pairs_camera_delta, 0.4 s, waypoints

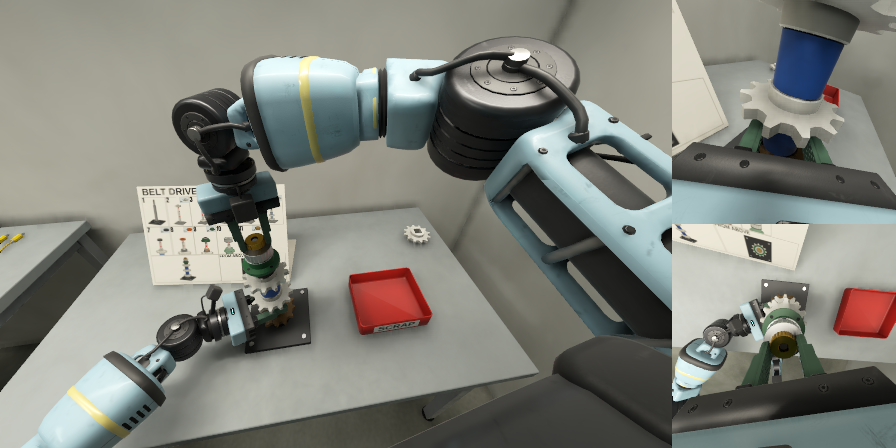R -153 30 420, 0 76 64, 89 -29 34, 35. L -144 193 566, 85 -20 49, 51 55 -66, 44. Base. Head -17 40. Camera 1334, 0 -77 -64

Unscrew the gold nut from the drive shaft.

R: position x=-2 y=-1 z=+3 rotation rx=+0.0 ry=-39.5 rz=-33.3 grip=-35 | L: position x=+0 y=+0 z=+0 rotation rx=+0.4 ry=-0.3 rz=-0.2 grip=-10 | base forward=+0 left=+0 turn_left=+0.0
